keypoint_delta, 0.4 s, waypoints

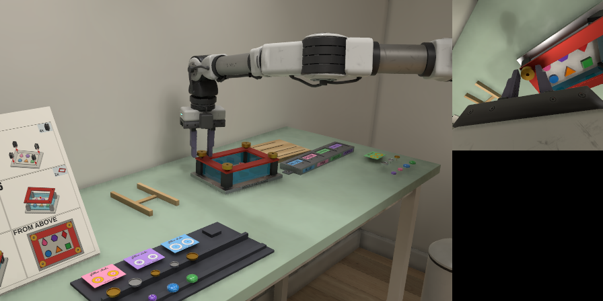R -53 425 1256, -1 100 0, 95 1 30, 32. Base. Camera 499, 1 32 95, 100 -3 0

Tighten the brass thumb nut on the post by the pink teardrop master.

R500500500518500537483500464 B500500500
